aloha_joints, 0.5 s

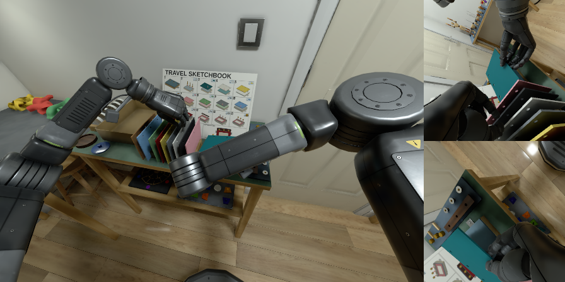R joints 118 2 -108 111 63 -95 -70, 500 2 898, 98 -12 -15, -17 -21 -96, 0, tips 15 41 125, 24 54 125, 4 52 125, -13 50 122, -28 51 109. L joints 86 42 -49 92 96 -81 -59, 568 152 965, 42 -6 -91, 14 99 0, 1, tips 15 -35 124, 16 -58 125, 6 -44 75, -9 -40 66, -22 -39 59. Torso joints 174. Base. Head 4 33. Camera 173 8 1259, 73 6 -68, 7 -100 -1
[1.507, 0.727, -0.858, 1.610, 1.684, -1.414, -1.034, 0.01, 0.015, -0.035, 0.124, 0.016, -0.058, 0.125, 0.006, -0.044, 0.075, -0.009, -0.040, 0.066, -0.022, -0.039, 0.059, 2.053, 0.040, -1.888, 1.945, 1.106, -1.662, -1.222, 0.00, 0.015, 0.041, 0.125, 0.024, 0.054, 0.125, 0.004, 0.052, 0.125, -0.013, 0.050, 0.122, -0.028, 0.051, 0.109, 0.174, 0.000, 0.000, 0.000, 0.068, 0.571]

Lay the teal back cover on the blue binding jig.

[1.507, 0.728, -0.857, 1.610, 1.684, -1.415, -1.033, 0.01, 0.015, -0.036, 0.124, 0.016, -0.058, 0.125, 0.006, -0.044, 0.075, -0.010, -0.040, 0.065, -0.021, -0.039, 0.059, 2.012, 0.046, -1.887, 1.940, 1.066, -1.675, -1.229, 0.00, 0.012, 0.071, 0.110, 0.020, 0.037, 0.117, 0.005, 0.046, 0.121, -0.011, 0.045, 0.120, -0.028, 0.051, 0.109, 0.173, 0.000, 0.000, 0.000, 0.067, 0.571]
